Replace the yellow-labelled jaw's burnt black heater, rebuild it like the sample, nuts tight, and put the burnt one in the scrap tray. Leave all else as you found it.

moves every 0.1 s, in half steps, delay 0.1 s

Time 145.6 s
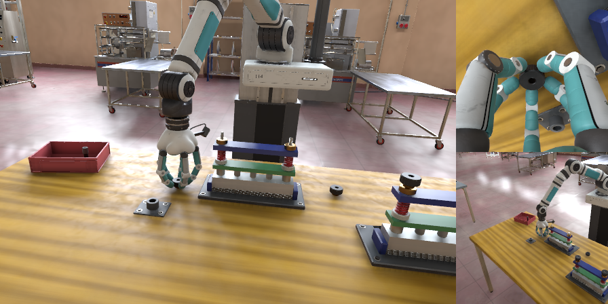C521 R470597441500600500488500401032t500477647i522493647m514519647r485520647l476492646e505459501

Rt500502499i496501498m498497498r502497498l502501499
Rt500507496i489503494m493490494r507491495l510503495
R500496502t500513494i482505490m489484490r511485491l516505491
R500474500t500514493i481506488m488483489r512483489l518506489
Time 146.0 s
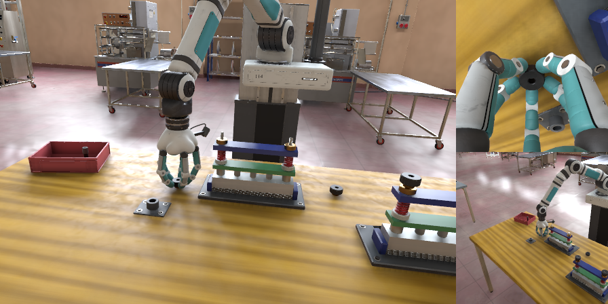C521 R470597441500600500488500401030t500478646i520493647m513518646r486519646l478493646e505459501

R500450502500498500500m488484490l518506490
R502436502500484500500
R504432503500472500500
R508428499500466500500i482506490
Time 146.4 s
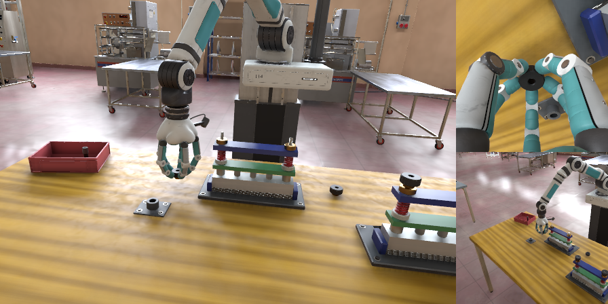C521 R470588441500600500493500400027t500479646i519494646m512517646r487518646l479493646e506454504

R512428500500464500500
R516430498500464500500
R522430499500464500500
R529432498500464500500
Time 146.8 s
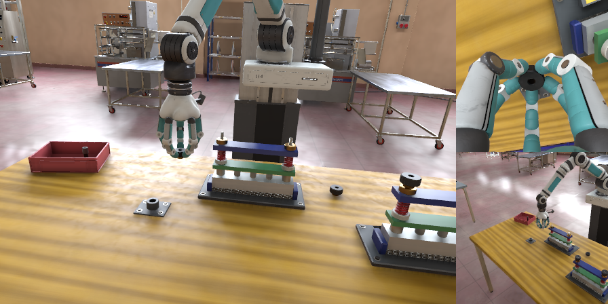C521 R472573441500600500519500402027t500479646i520494646m512517646r487518646l479493646e511445510

R533436498500464500500
R541442498502464500500
R549446495502464500500
R555454494500464498500
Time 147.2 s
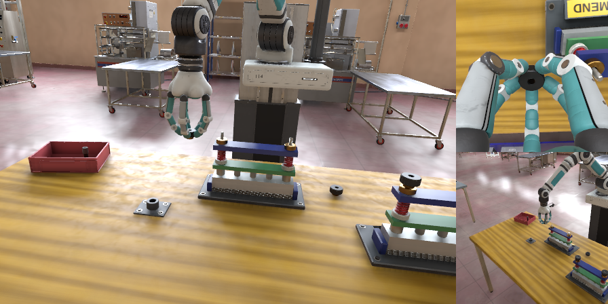C521 R480559440500600500545500411027t500479646i520494646m512517646r487518646l479493646e517437515

R559462494500464498500
R561476494500466500500
R559488494500468500500
R543500496500476500500
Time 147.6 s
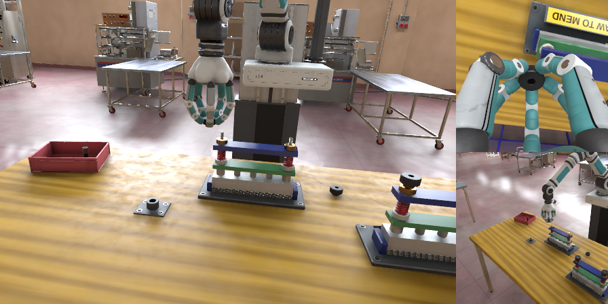C521 R492551438500600500567500426027t500479646i520494646m512517646r487518646l479493646e523433518

R524510499500486500500
R510508501500492498500
hold
hold
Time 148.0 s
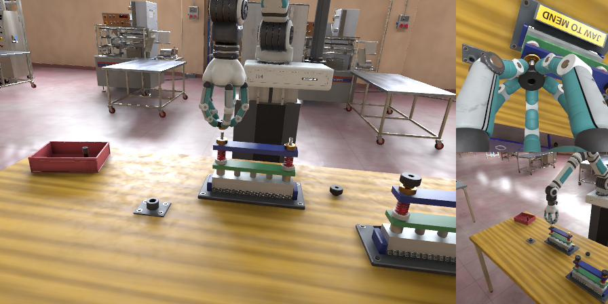C521 R499553437500600500577500436027t500479646i520494646m512517646r487518646l479493646e526432517

hold
hold
R498498502
hold
hold
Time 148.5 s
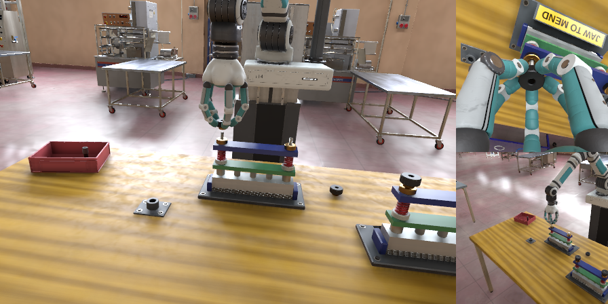C521 R499553437500600500577500436027t500479646i520494646m512517646r487518646l479493646e526432517

hold
R500502502
R499506504
R499512504
R499518504
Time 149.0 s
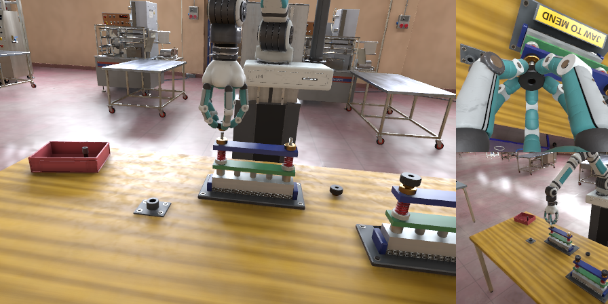C521 R499554438500600500577500436027t500479646i520494646m512517646r487518646l479493646e526433517

R500520502i482507490r511484490l517507491
R500518502498508500500
R500510502498544500500
R498502502500584500500
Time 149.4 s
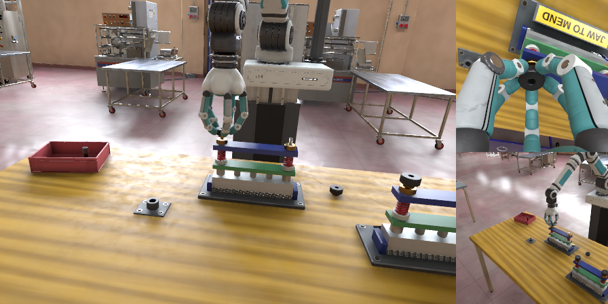C521 R499558438500600500572500431027t500479646i520494646m512517646r487518646l479493646e525434515

R498500500500602500500
R498500500500606500500
R498500500500608500500
R498500500500600500500
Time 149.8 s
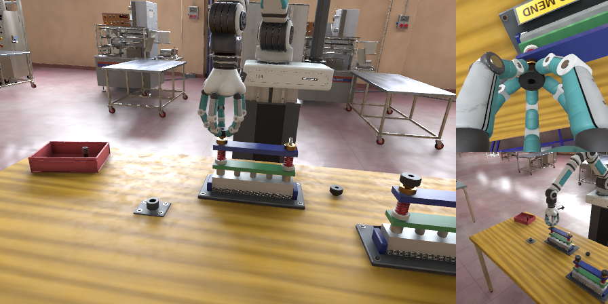C521 R499558438500600500505500400027t500479646i520494646m513517646r487518646l479493646e525434515

R498500502500562500500
hold
hold
hold
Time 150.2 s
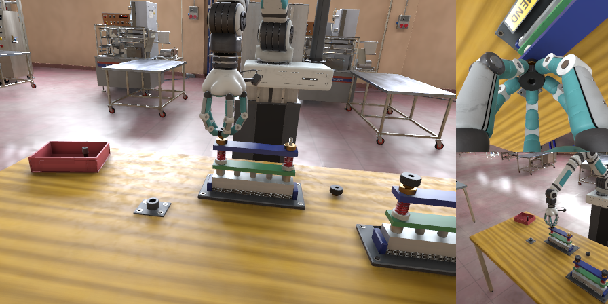C521 R499558437500600500468500405027t500479646i520494646m513517646r487518646l479493646e525434515

R498500502500502500500t500506497i490504495m494492495r505491496l509503496
R498500502500504500500t500499500i499500500m500499500r500499500l501500500
Ri501500500m500501500r500501500l499500500
Rm500501500r500501500
Rt500500499i500500499r499501499l499500499
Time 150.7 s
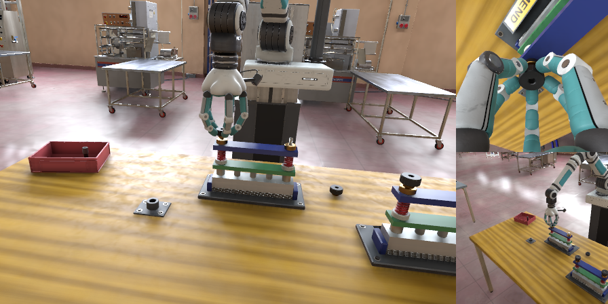C521 R499558437500600500465500406031t500477646i522493647m514518647r486520647l477492646e525434515

Rt500499500i501500500m500501500
Rt500495500i505499500m503504500r497504500l495499500
R495498503t500490500i511497499m506509499r495507500l491497500
R489498507500498500500t500490500i511497500m506509500r495507501l491497501
R481496505500496500500t500494500i507498500m504506500l495498501
R481496489
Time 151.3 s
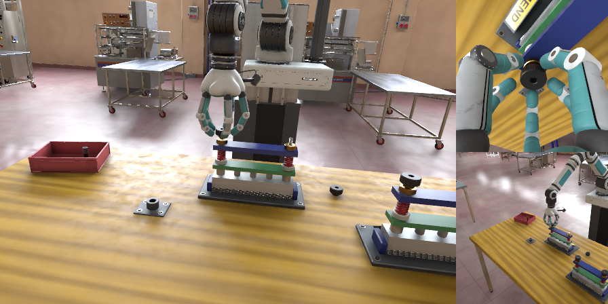C521 R498558438500600500466500406047t500468646i530490646m519525646r482525646l470490646e525434515

R490498472
R512498469i499501500
R533500478
R545498498
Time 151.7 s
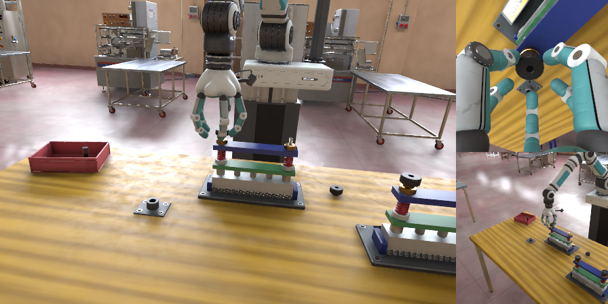C521 R496558434500600501468501405055t500462647i533489647m520528646r480528647l468489647e524437512

R541500522t500507499
R524500546t500503499i497501499m499499499r501498499l505500498
R504500555t500501500i499500500m499500500r499500500l507499499
R478500545t500499500l507498499
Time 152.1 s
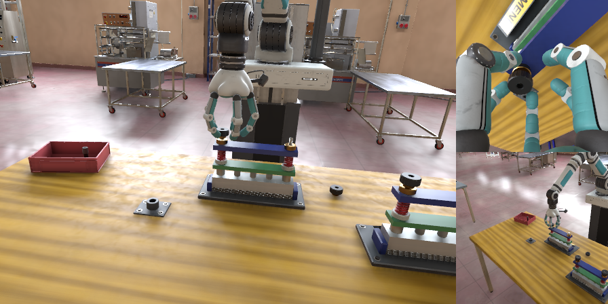C521 R503558437500600500468500405052t500467646i532490647m520528646r480527647l463491647e527434515

R455500532i501500500r500494499l501499500
R447500505i501500500r501491498
R448500479500500500500m495498499r501496499
R469502459m491495498r500499500
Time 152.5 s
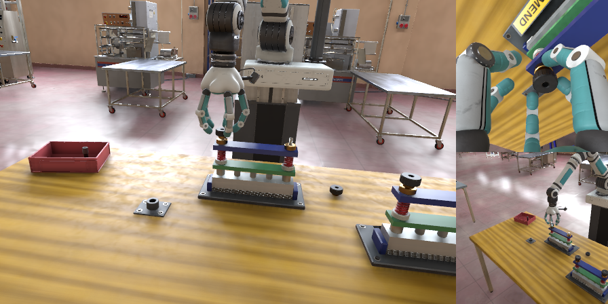C521 R497558442500600500468500405058t500466646i532490647m527531648r480528647l468490646e524433517

R497500445m496497499
R527502451i493510498m499499500
R548502472i491508498
R561500498t500508499i497503499
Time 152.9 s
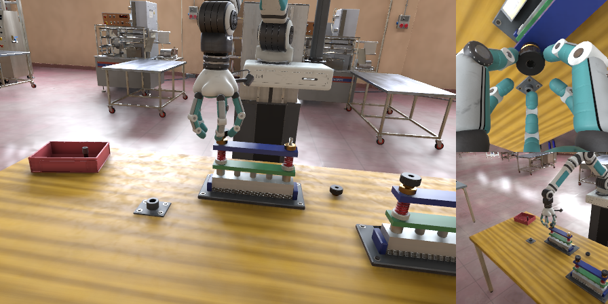C521 R495558433501600501468501405056t500459648i535488647m519527646r480527647l468490646e523438512

R553502525t500511498i500500501m501500500
R527500554t500505499i501499500
R503500565t500501500i501499500l511498499
R473500553t500498500l511497498
